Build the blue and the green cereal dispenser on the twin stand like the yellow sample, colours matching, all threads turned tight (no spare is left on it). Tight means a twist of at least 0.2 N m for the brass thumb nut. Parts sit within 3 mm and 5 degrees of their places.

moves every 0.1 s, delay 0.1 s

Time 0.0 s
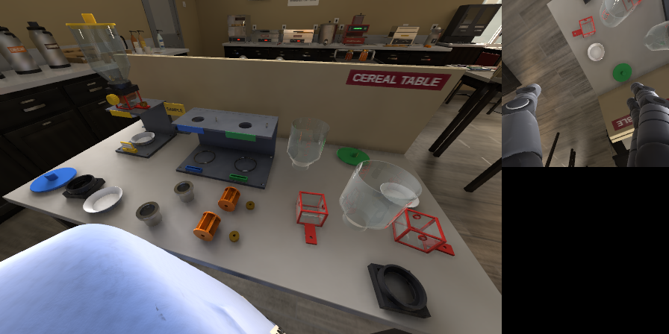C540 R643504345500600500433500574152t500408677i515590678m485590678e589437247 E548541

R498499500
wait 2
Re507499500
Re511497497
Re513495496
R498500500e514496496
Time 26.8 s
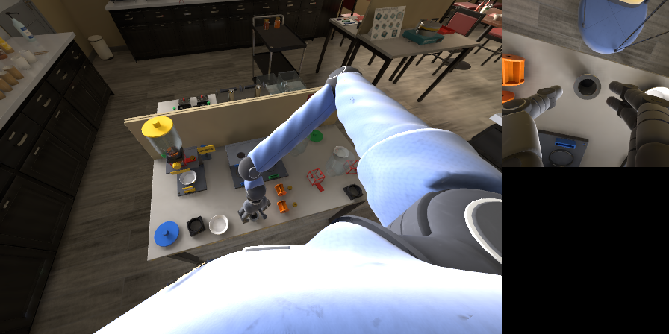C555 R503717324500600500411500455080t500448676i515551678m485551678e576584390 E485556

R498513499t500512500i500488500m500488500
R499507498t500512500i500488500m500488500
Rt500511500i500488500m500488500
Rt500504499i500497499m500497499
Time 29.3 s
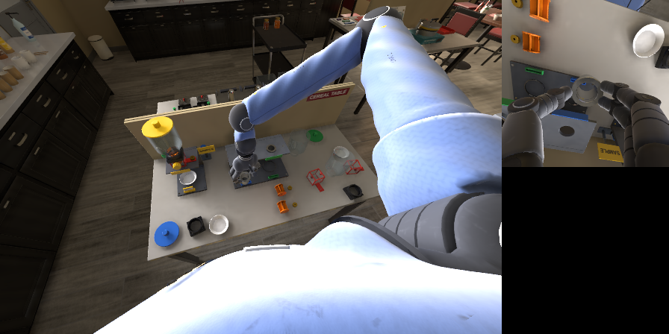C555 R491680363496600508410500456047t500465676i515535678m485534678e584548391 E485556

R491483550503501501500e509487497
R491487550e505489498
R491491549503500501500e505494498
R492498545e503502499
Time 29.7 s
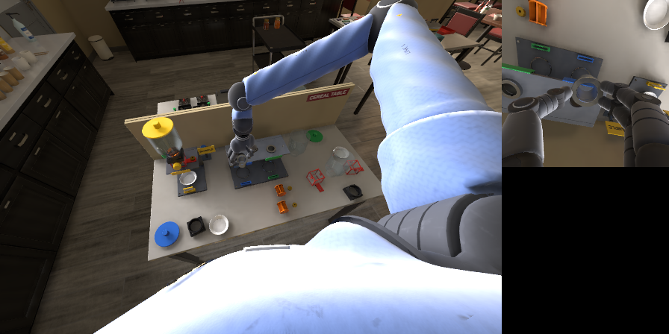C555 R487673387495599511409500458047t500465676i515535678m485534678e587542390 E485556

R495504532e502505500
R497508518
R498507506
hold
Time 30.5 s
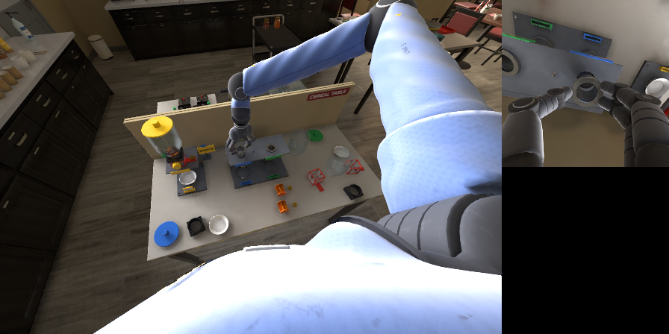C555 R485675399494599513409500458047t500465676i515535678m485534678e586543390 E485556

hold
hold
R500502499500499501500
R501505500
R501505500
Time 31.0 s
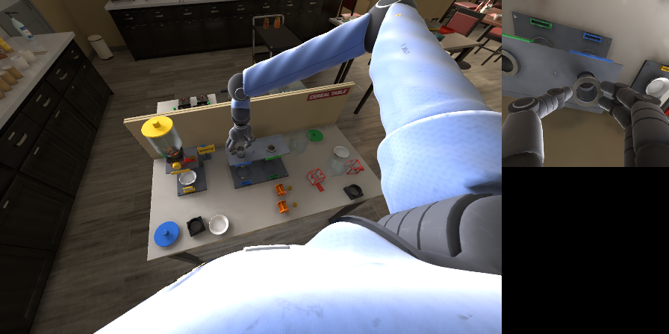C555 R485676399494599513409500458047t500465676i515535678m485534678e587543390 E485556

R499503500
R499502499
R500501497
R501500496
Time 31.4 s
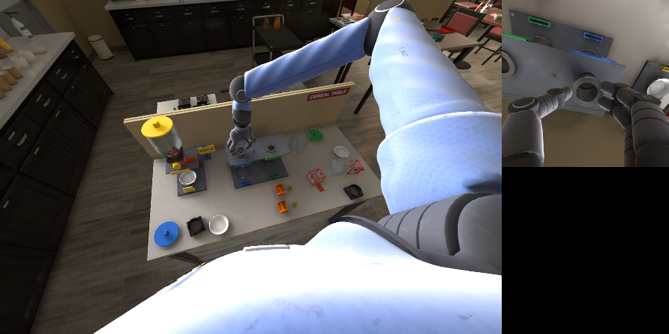C555 R485678400494599513410500457047t500465676i515535678m485534678e587545390 E485556

R501499496499500500500
R499499498497500499500
R498500501495500497500
R497500503493500496500
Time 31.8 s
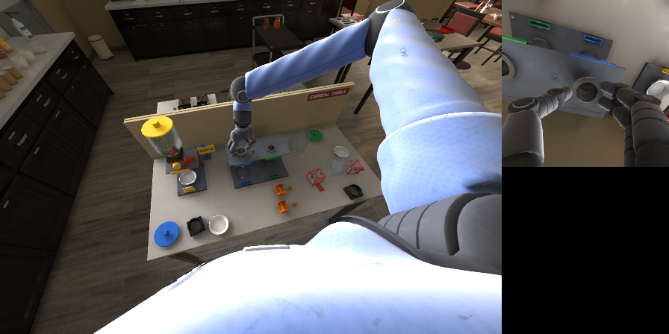C555 R486679399494599511410499457047t500465676i515535678m485534678e587545390 E485556

R497500503493500497500
R497501502494500498500
R498502501496500498500
R499507500e491503502
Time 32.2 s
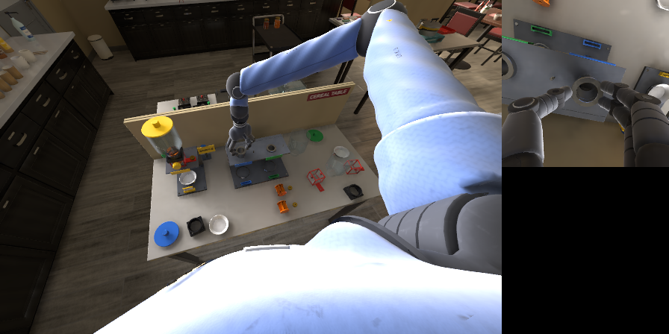C555 R485680400498600501410499457047t500465676i515535678m485534678e583546391 E485556

R499513499
R499516499
R500516499
R500509499
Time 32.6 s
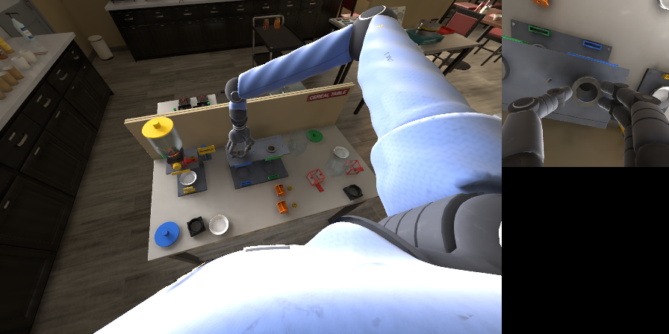C555 R485686401499600499409499457047t500465676i515535678m485534678e580549392 E485556

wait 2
Rt500516496i500487497m500488497
Rt500505499i500496499m500496499
R499499499t500499500i500501500m500501500
R500497499t500498500i500502500m500502500
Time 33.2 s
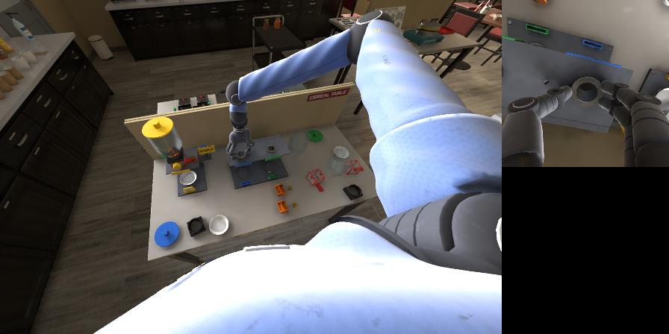C555 R485688401499600500410499457049t500464676i515536678m485535678e580551392 E485556

R501489499500501500500t500497500i500503500m500503500
R503479498500503500500t500496500i500504500m500504500
R515473496500507500500t500488500i500511500m500512500
R530473495500511500500t500481500i500519500m500519500e533484491
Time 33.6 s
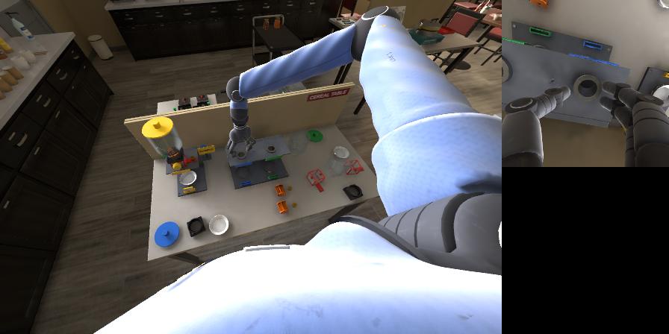C555 R488682400499600500407499462059t500459676i515541678m485540678e585547390 E485556

R544477494500514500500t500480500i500520500m500520500
R550483494500516500500t500486500m500514500
R553490494500518499500
R551493493499518499500e550499479
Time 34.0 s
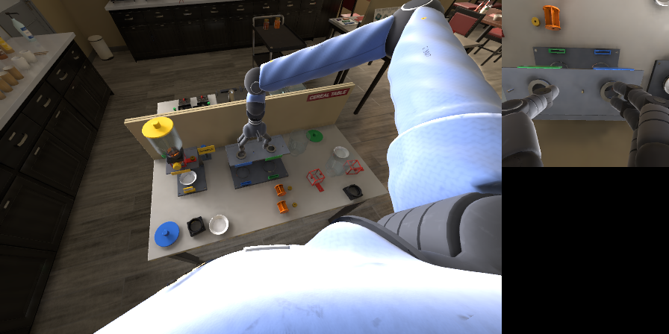C555 R508674399499600501401499485098t500439676i515560678m485559678e606544384 E485556

R550495493499519499500e547500478
R548495493499519499500e548502476
R548496493500519499500e545502475
R547499493500519499500e543503474
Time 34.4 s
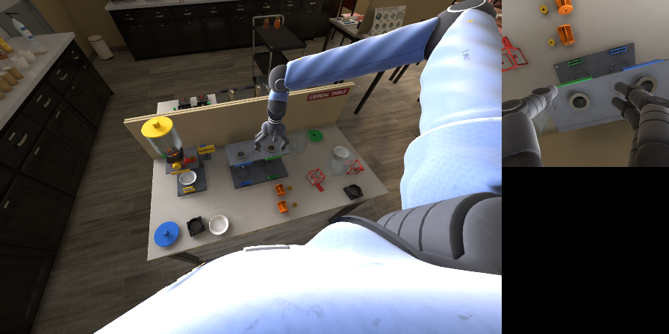C555 R527672396499600500400499509099t500438676i515560678m485560678e621543376 E485556

R546499493500519500500
R545501493500519500500
R544506492500518499500
R543511492500518499500e533510472
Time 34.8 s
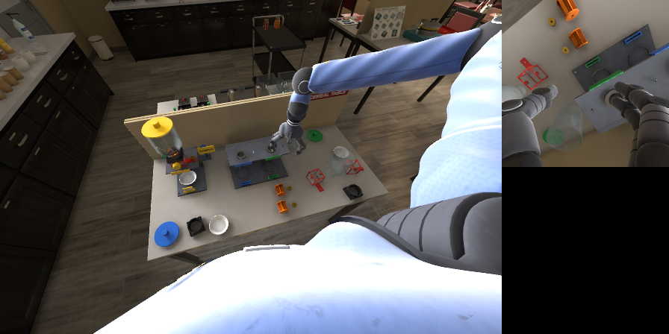C555 R546673394499600500407499537099t500438676i515560678m485560678e639545364 E485556

R541517493500519499500e531509473
R540521493500519500500
R539524493500519500500
R540526492500519500500
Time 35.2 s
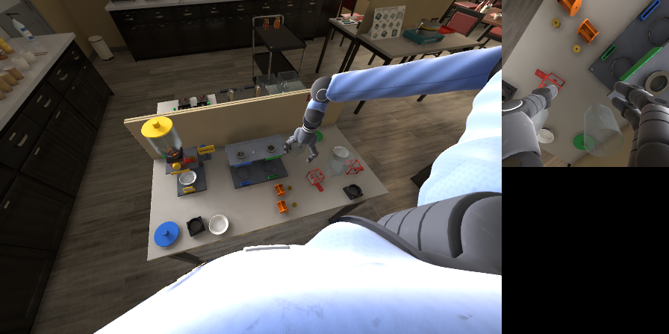C555 R564682391499600500421499561099t500438676i515560678m485560678e652549353 E485556

R540527493500519500500
R541529493500519499500e522512475
R542531493500518499500e520510476
R541532494501517500500e517512476
